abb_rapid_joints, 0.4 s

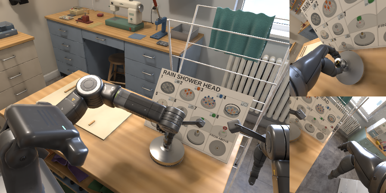R joints 110 49 -59 88 -100 96 -157, 557 -277 254, 0 0 -100, 97 24 0, 96, tips 15 -12 123, 21 106 124, 4 106 125, -13 107 122, -28 104 102. L joints 119 10 -102 82 77 -100 114, 572 46 94, 0 0 -100, -70 -72 0, 32, tips 15 -23 124, 23 -70 125, 7 -70 125, -10 -42 56, -22 -42 51. Torso joints 191. Base. Camera 61 -323 748, 57 58 -58, 73 -68 3
T_ROB_R: MoveAbsJ [109.5,49.1,-58.7,87.8,-100.1,96.0,-157.4], vmax, fine, tool0;
T_ROB_R: g_MoveTo 96.0;
T_ROB_R: Set_thumb [14.9,-12.0,123.1];
T_ROB_R: Set_index [21.1,105.6,124.2];
T_ROB_R: Set_middle [4.0,106.3,125.3];
T_ROB_R: Set_ring [-12.5,106.7,121.6];
T_ROB_R: Set_little [-28.1,104.4,102.2];
T_ROB_L: MoveAbsJ [118.6,9.7,-102.1,82.1,76.8,-100.3,113.8], vmax, fine, tool0;
T_ROB_L: g_MoveTo 32.4;
T_ROB_L: Set_thumb [15.3,-22.6,124.4];
T_ROB_L: Set_index [23.5,-70.2,125.4];
T_ROB_L: Set_middle [6.6,-69.9,125.1];
T_ROB_L: Set_ring [-10.5,-42.1,56.0];
T_ROB_L: Set_little [-22.0,-41.6,51.2];
Set_torso [191.3];
Set_base [0.0,0.0,0.0];

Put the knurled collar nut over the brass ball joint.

T_ROB_L: MoveAbsJ [117.7,9.9,-102.4,82.8,76.1,-99.9,114.6], vmax, fine, tool0;
T_ROB_L: g_MoveTo 17.7;
T_ROB_L: Set_thumb [16.3,-34.0,121.5];
T_ROB_L: Set_index [22.7,-64.3,124.2];
T_ROB_L: Set_middle [6.5,-64.1,123.3];
T_ROB_L: Set_ring [-10.7,-42.4,55.7];
T_ROB_L: Set_little [-21.6,-41.5,51.1];
Set_base [-0.1,-0.1,0.0];
